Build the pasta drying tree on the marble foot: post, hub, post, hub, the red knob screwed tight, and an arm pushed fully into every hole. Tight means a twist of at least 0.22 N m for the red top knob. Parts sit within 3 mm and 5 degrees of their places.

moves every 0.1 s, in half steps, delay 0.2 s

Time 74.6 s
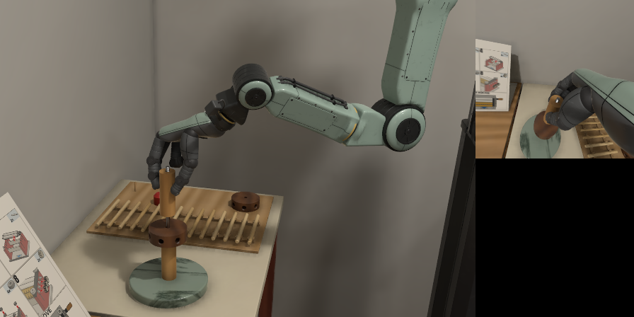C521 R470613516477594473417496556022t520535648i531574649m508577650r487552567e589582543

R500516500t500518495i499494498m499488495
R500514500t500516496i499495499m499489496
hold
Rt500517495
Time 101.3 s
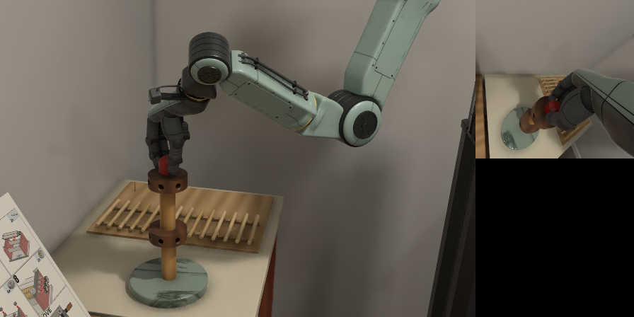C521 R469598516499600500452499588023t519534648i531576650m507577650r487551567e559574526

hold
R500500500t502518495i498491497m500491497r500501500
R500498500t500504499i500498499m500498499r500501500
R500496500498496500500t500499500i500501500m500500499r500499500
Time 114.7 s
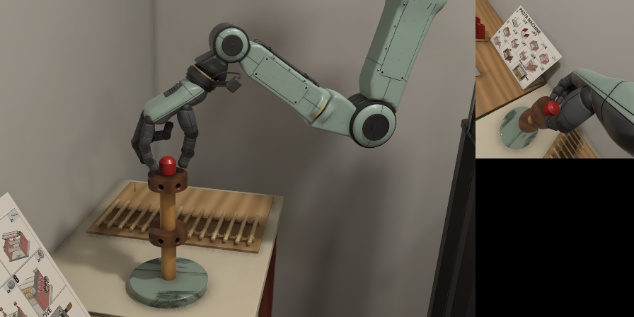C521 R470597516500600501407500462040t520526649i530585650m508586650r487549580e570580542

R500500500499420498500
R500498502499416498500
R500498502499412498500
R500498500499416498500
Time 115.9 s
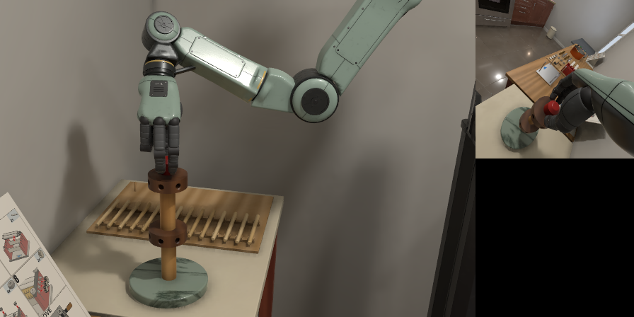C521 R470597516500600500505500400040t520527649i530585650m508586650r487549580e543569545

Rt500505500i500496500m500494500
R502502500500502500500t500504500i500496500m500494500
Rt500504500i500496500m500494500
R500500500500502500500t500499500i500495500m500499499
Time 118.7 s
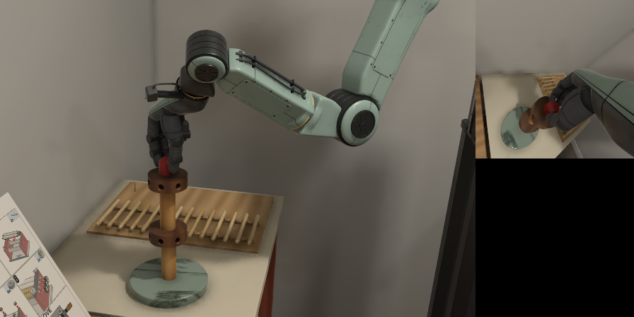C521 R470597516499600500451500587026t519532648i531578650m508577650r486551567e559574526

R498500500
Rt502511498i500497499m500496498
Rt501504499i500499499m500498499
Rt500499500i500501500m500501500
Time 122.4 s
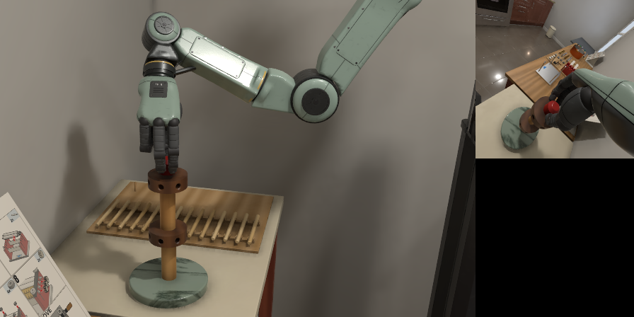C521 R470597516500600500504500400029t519531649i531580650m508579650r487548579e544569545

R502502500500538500500t501508499i500499500m500497499r500500499
R500502500500562500500t501511498i499497499m500494498r500500496
R502500500500578500500t501508499m500495499
R502498499500586502500t501508498i499496499r500500496
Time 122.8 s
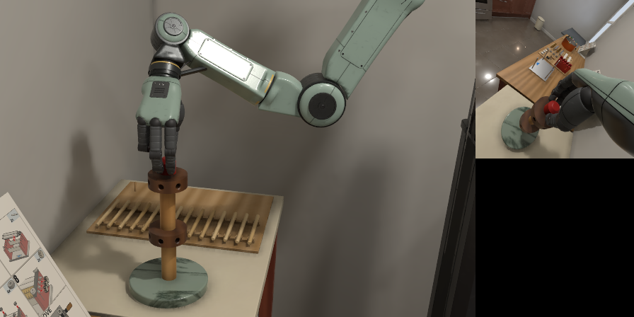C521 R469597516500600501476501403027t519533648i531579650m508578650r487548578e551573545

R500500498500586502500t502509498m499494498r500500497
R500500498500580502500t502510498i499495499r500500497
R500500498500576502500t502512497i499494498m500493497r500501497
R500500498500576500500r500501497
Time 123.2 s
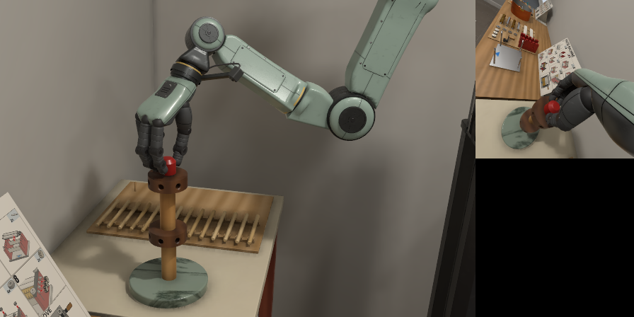C521 R470597516500600500423500436026t519533648i530578650m508578650r487548573e566578543

R500500498502574500500r500501497
R500498498501574502500r500501497
R500498498501574502500
R500500500502574500500r499502499
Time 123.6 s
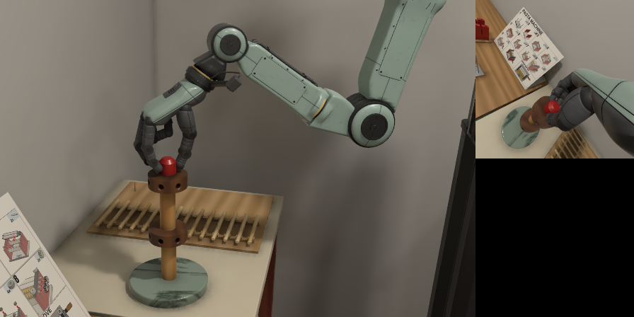C521 R470597516500600500402500480026t519533648i530578649m508578650r487550570e572580541

R500500500500572500500
R500498500500574500500
R500498498502578500500
R500498498502580500500
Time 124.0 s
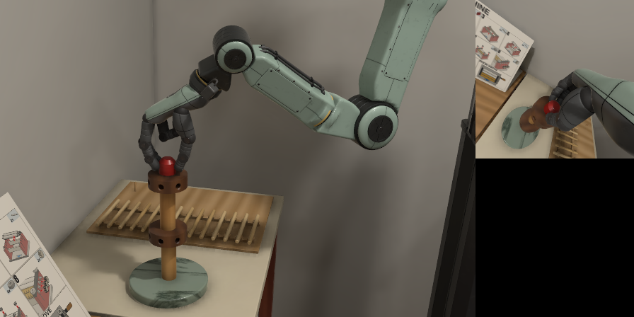C521 R470597516500600499409500542026t519533648i530578649m509578650r486552568e570579535

R500498500502576499500
R500498500502568499500
R500498500500544498500
R500498500500516500500
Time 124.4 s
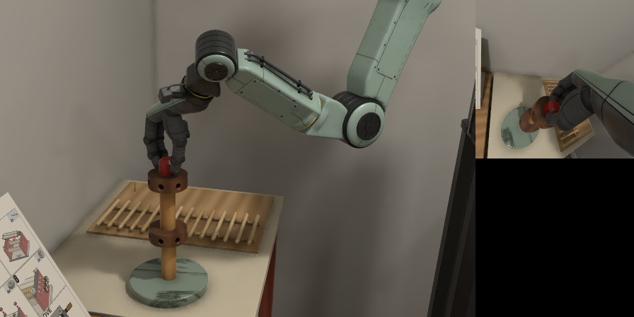C521 R470597516499600500446500584026t519533648i530578649m509578650r486552568e560575527

Rt502509498i500496499m499494498r500500499
Rt502507499i500497500m499495499
Rt501506499m500496499
Rt500502499i499499499m500498499
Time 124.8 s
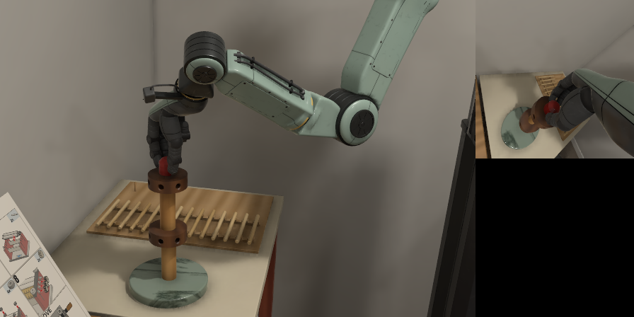C521 R470597516499600500452500588027t519533648i531579650m508578650r486552567e559574526

R500500500500498500500t499500500i500500499m501500500r500500501
R502498500500496500500m500501500
R502498500500492500500t500499500i500501500
R500500500500470500500m500501499
R500500500500446500500t500498499i499502500m500503499
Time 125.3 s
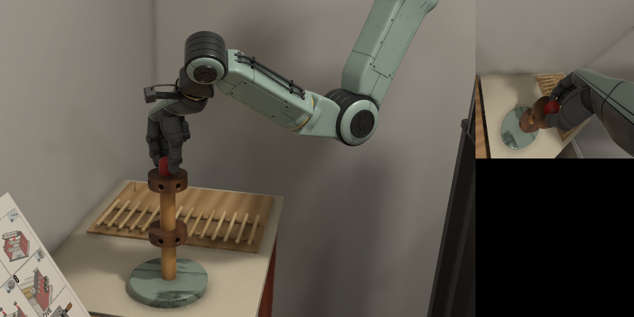C521 R470597516499600500450500587029t519532649i531580649m508580650r486552568e559575527

R502500500500430500500t500496500i500505501m500507500r500499503
R502500500500422500500i500505500m500506500r500499506
R500500502498420501500i500503500m500503500r500499506
R500500500498422501500r500499506
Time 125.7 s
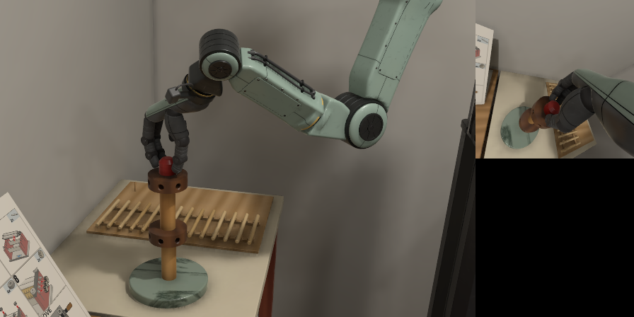C521 R470597516500600501419500559037t519529648i531584650m508585650r486551570e568578533

R500500500500426502500r501498505
R500500500500426502500r501498504
R500500500498426500500
R500500500498426500500r500500501
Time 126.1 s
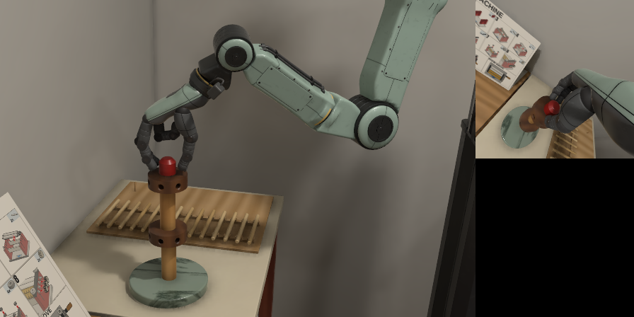C521 R470597516500600501401500511040t519527648i530585650m508586650r486549577e573580538

R500500502498426500500
R500500502498426500500
R498498500498424500500
R500498500498420500500
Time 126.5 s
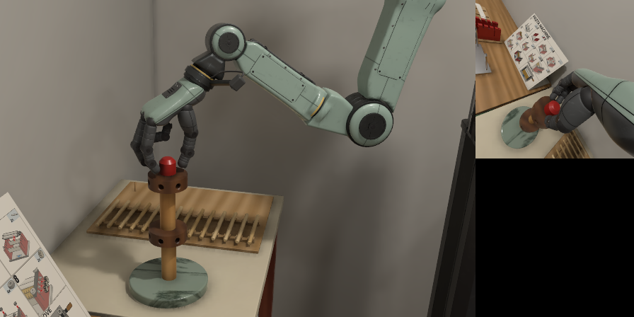C521 R470597516500600501410500456040t519527648i530585650m508586650r487548579e570580541

R500500502498416500500
R500500502499412498500
R500498500499414498500
R498498500499426498500
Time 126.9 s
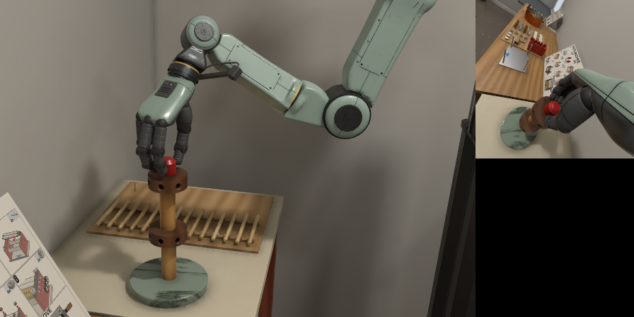C521 R470597516499600501458500409040t519527648i530585650m508586650r487548579e554574545

R500498500500448498500
R500498500500476498500
hold
R502498500
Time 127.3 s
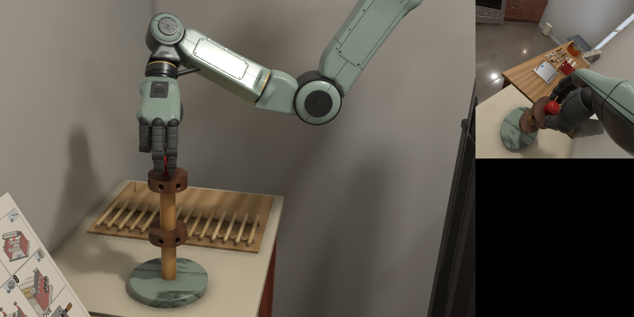C521 R469597516499600500505500400040t519527648i530585650m508586650r487548579e544569545

R502500500500500500500
R500500500
hold
Rt501503500i500498500m500497500
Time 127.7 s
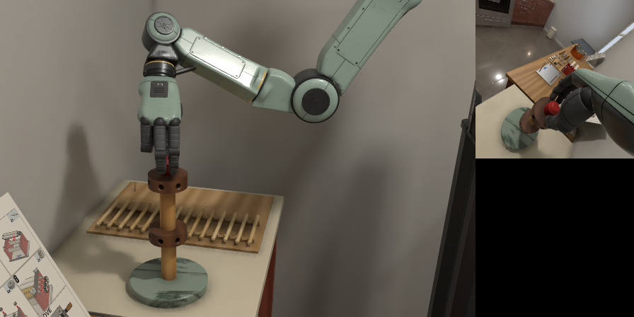C521 R470597516500600500505500400040t519527648i530585650m508586650r487548579e544569545

R500500500t501504500i500496500m500496500
Rt500504500m500496500
R500500500500502500500t500503500i500496500m500496500
Rt500503500i500496500m500496500
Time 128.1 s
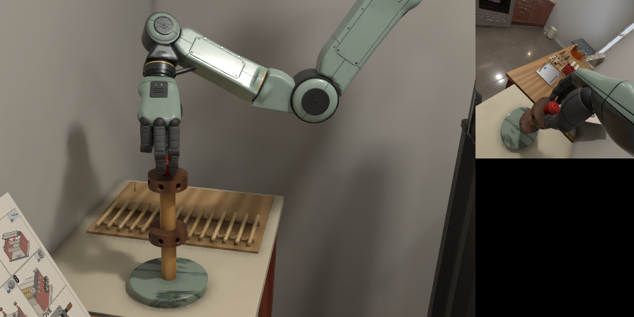C521 R470597516500600500505500400034t519530648i530583650m508583650r487548579e544569545

R498502500500502500500t500498500i500496500m500496500
R498502500500504500500t500498500i500496500m500495500
R500500500500506500500t500503500i500501500m500499500
R500500502500520500500t501509499i500498500m500498499r500500498
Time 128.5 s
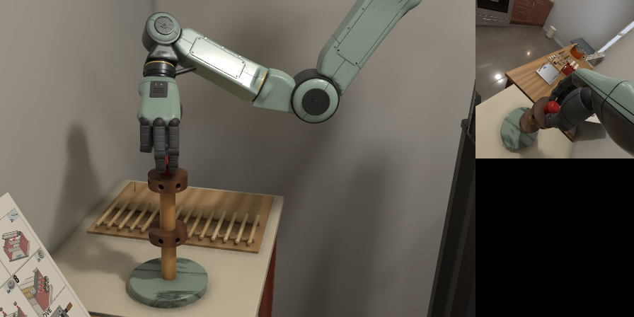C521 R469597516500600500504500400029t519531649i531579650m508579650r487548579e544569545

R500500502500548500500t501513498i499496499m500496498r500500496
R502500500500572500500t501512497i499494498
R502500499500582500500t502513497i499492498m499493498r500500496
R502500499500586502500t502512497r500500497
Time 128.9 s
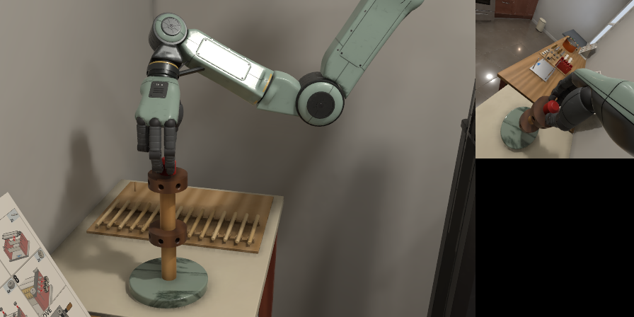C521 R469597516500600500478500402026t519533649i531579650m508578650r487548576e552573545

R500500498500584502500i499492498r500500497
R500500498500578502500r500501497
R500500498500576500500
R500500498502576500500m500495498r500501497
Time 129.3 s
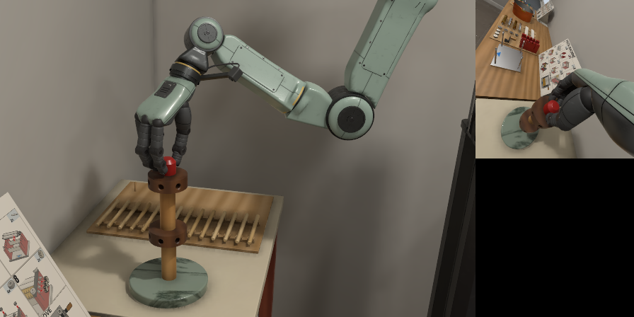C521 R469597516500600500429500429025t518533648i531578650m508577650r487548573e564578543

R500500498501574502500
R500500498501572502500t503513497r500501498
R500500498502572500500
R499500498500574500500r499502499
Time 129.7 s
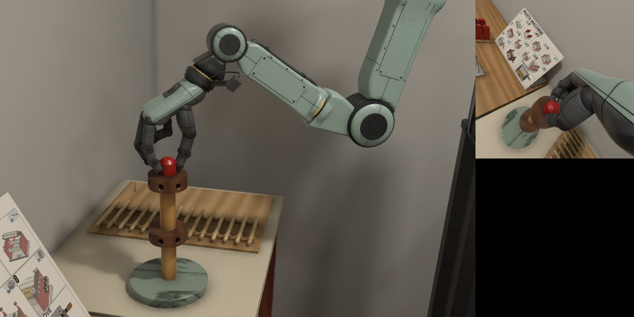C521 R469597516500600500401500485025t518533648i531578650m508577649r487550569e573580540

R499500498500574500500
R499500498502576500500
R499500498502580500500
R499500498502580499500
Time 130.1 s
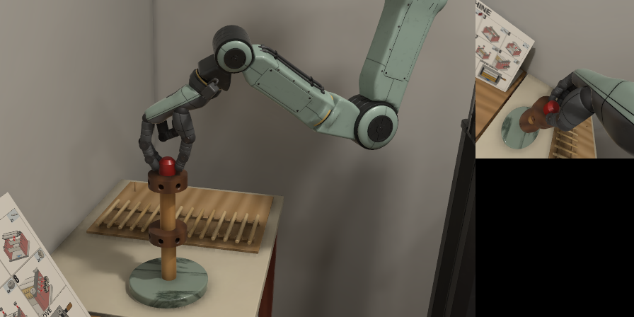C521 R470597516500600499408500540025t518533648i531578650m508576649r486552568e570579534

R499500498502576499500
R499500498502560499500
R499498498500532498500
R498498500
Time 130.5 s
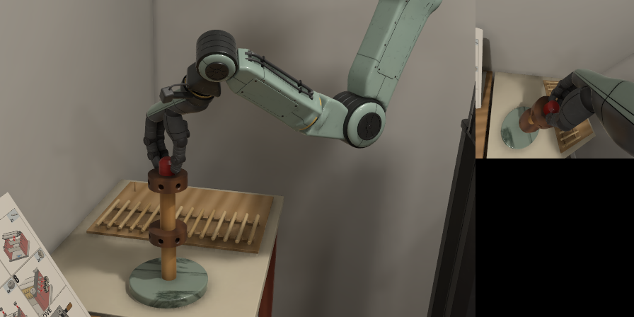C521 R470597516499600500445500583025t518533648i531578650m508577649r486552568e560575527

hold
hold
Rt503508499i499496499m500497499
R498500500502498500500t500501500i500499500m500499500
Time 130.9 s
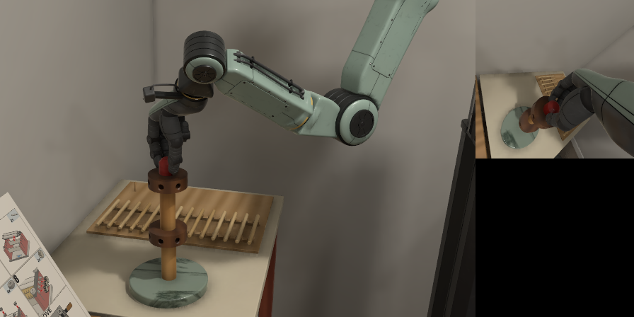C521 R470597516500600500452500588025t518533648i531578650m508577649r486552568e559574526

R498500500500496500500t500499500i500501500m500501500
R498500500500490500500
R500500500500468500500t500500499i500501500m500501500
R500500500500444500500t500499500i500501500m500501500
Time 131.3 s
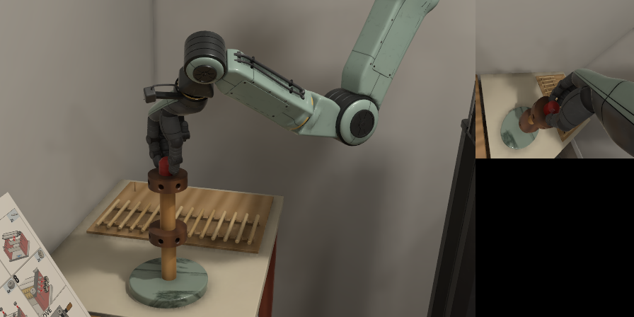C521 R469597516500600500449500586029t518531649i531579650m508578650r486552568e559575527

R502500500500428500500t500496500i500504500m500504500
R502500500500420502500t501495500i500506500m500507500r500498505
R500500500498420501500t502497500r501497508
R500500500498424501500r501497508
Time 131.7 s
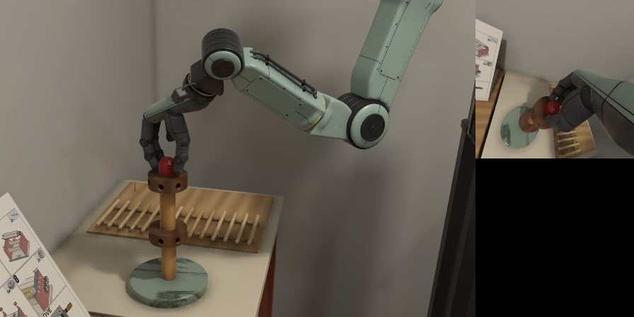C521 R469597516500600501418500557034t518528649i531582650m508581650r486552568e566578531

R500500500500426502500m501501500r500499506
R500500500500426500500r500500504
R500500500498426500500
R500500502498426501500
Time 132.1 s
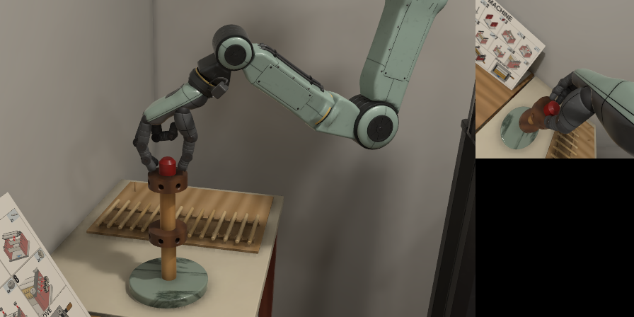C521 R469597516500600501400500495041t519526649i531585650m508586650r486548578e573580539

R500500502498428501500
R500500500498426500500
R500500500499422498500
R500500502499420498500
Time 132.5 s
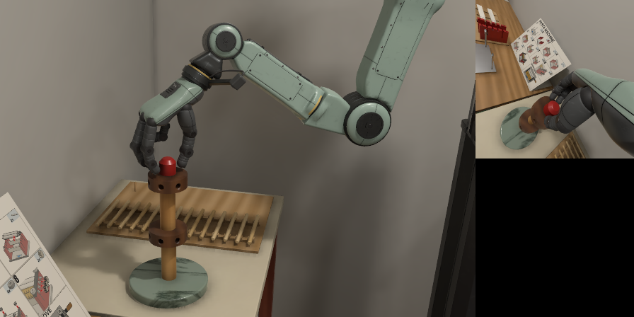C521 R469597516499600501418500443041t519526649i531585650m509586650r487549579e568579542

R500500502498416500500
R500500500500410500500
R500498500500416498500
R500498500499428498500
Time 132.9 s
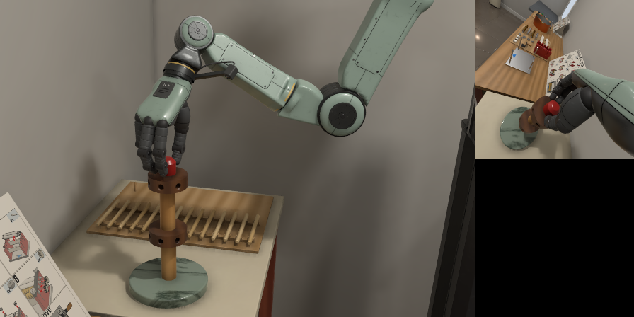C521 R469598516499600500460500408041t519526649i531585650m509586650r487549579e558576544

R500498500499450498500
R500498500500478498500
hold
hold
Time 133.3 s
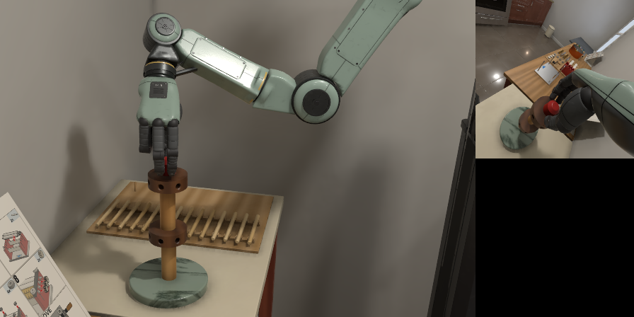C521 R469597516499600500505500400041t519526649i531585650m509586650r487549579e544569545

hold
Rt500502500i500498500m500498500
Rt500505500i500495500m500495500
R502500500i500495500m500495500
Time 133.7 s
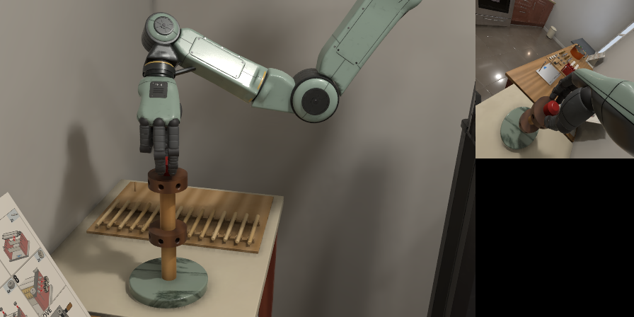C521 R469597516499600500505500400040t519526649i531585650m508585650r487549579e543569545

R502500500500502500500t500504500i500495500m500495500
Rt500504500i500495500m500495500
R500500500500502500500t500501500i500495500m500495500
R500500500500506500500t500502499i500499499m500499499
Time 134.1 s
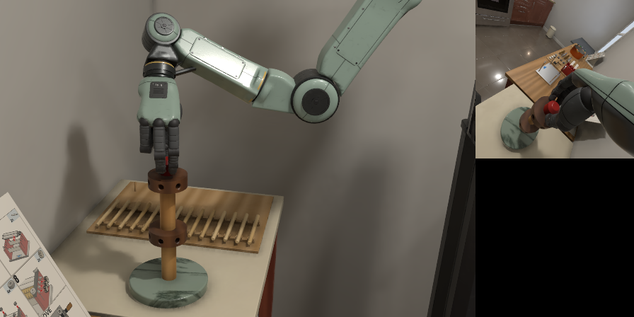C521 R469597516500600500504500400030t519531649i531579650m508580650r487549579e544569545

R501500502500512500500t501507498i499497499m499497498r500500498
R501500502500532500500t501512497i499496498m499495497r500500496
R500500500500556500500t502512498i499494499
R500500500500574500500t501511498m500494498r500500497
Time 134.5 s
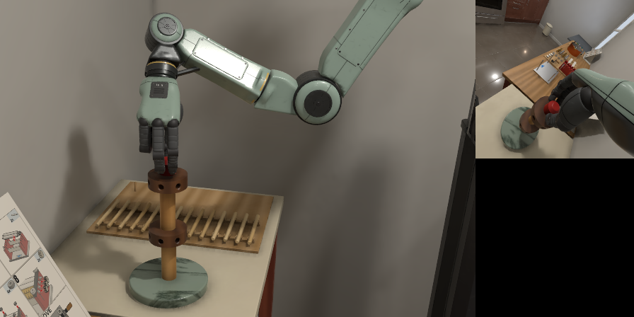C521 R469597516500600500496500400027t519532648i531578650m508579650r487549578e545570545

R500500500500586500500r500500497
R500500500500586502500i499494498r500500497
R500502500500582502500r500501497
R500502500502578500500r500501497
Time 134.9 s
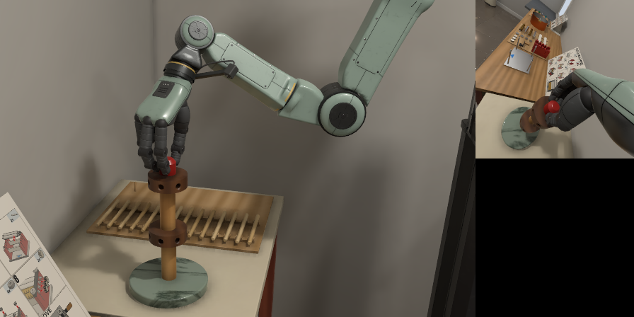C521 R470597516500600500436500423026t519533648i531578650m508578649r487549573e562577544

R500502500502574500500
R500502500500572502500r500501497
R500502500500574502500
R500502500502574500500
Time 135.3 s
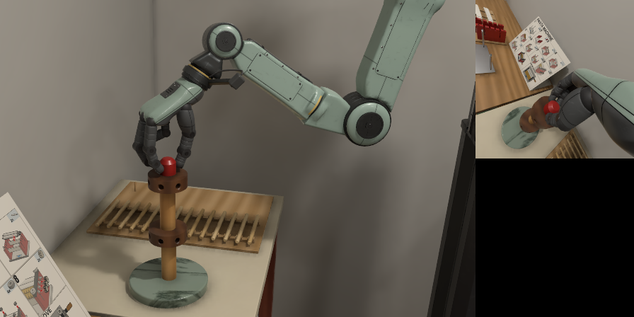C521 R470597516500600500404500471026t519533648i531578650m508578649r487550570e572580541

R500502500502572500500r500501499
R500502500500574500500
R500500500500576498500
R500502500502578499500
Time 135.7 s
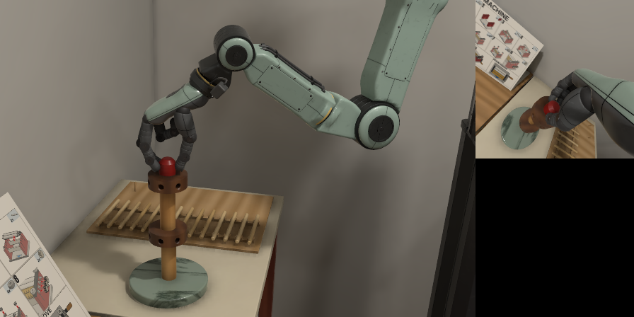C521 R470597516499600500402500519026t519533648i531578650m508578649r487551568e573580538

R500502500502580500500
R500500502500578500500
R500500502500568498500
R500500500502548499500
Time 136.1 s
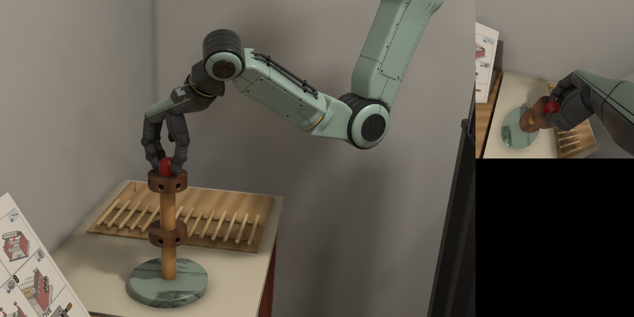C521 R470597516499600500430500571026t519533648i531578650m508578649r487551568e566578531

hold
R500500502500504500500
R501500502
hold
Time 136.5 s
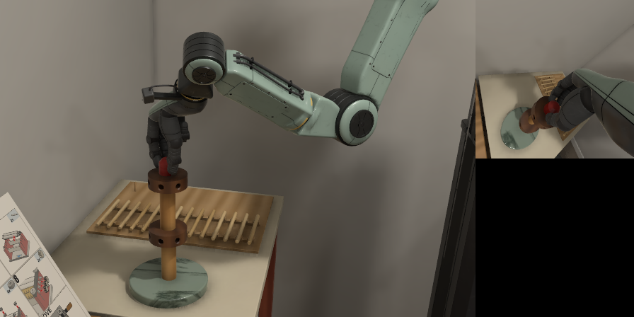C521 R469597516499600500453499588026t519533648i531578650m508578649r487551568e559574526

Rt501506499i499497499m500497499
Rt499500500i500499500m500499500
R500500502500498498500i500501500m500501500
R500500500500494498500t500499500
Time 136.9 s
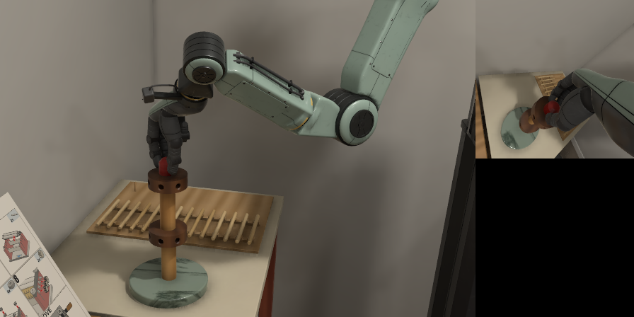C521 R469597516499600500453500588027t519532648i531578650m508578649r487551568e559574526

R500500500500480500500i500501500m500502500
R502500500500456502500t500499500i500501500
R502500500500434502500t500495500i500505500m500505500r500500501
R501500502500422500500t500495500i500506500m500505500r500498505
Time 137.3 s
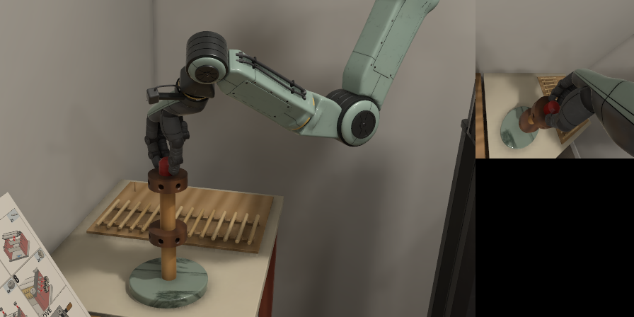C521 R469598516500600500439500579030t519530649i532580650m508580650r487551568e562576528

R500498502498420500500t500497500i499504500r500499506
R498498500498422501500i499502500r500499506
R499500498498424501500r500499506
R500500498500426502500r500498505
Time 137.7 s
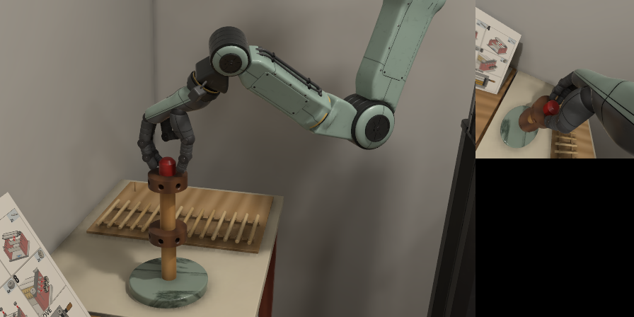C521 R470597516501600500408501538040t519526649i531585650m508585650r487550573e569579534

R500498500498428501500r500499504
R500498502498428501500
R500498502498428501500
R500500500498426501500
